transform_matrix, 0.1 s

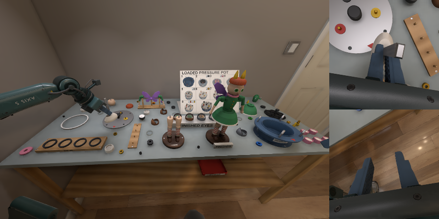R 435 -421 940, 31 1 -95, 1 -100 -1, 35. L 506 407 881, 48 -19 -86, -38 -93 0, 5. Base. Camera 116 20 1199, 82 19 -54, 22 -97 0
right matrix: 0.952 0.007 0.308 0.435 0.004 -1.000 0.011 -0.421 0.308 -0.009 -0.951 0.940; gripper: 0.035
left matrix: 0.793 -0.376 0.480 0.506 -0.323 -0.927 -0.192 0.407 0.517 -0.003 -0.856 0.881; gripper: 0.005
base: 0.000 0.000 0.000

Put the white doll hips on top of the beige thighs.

right matrix: 0.951 0.007 0.308 0.435 0.004 -1.000 0.011 -0.421 0.308 -0.009 -0.951 0.940
left matrix: 0.711 -0.504 0.490 0.493 -0.416 -0.863 -0.286 0.352 0.567 -0.001 -0.823 0.899; gripper: 0.000
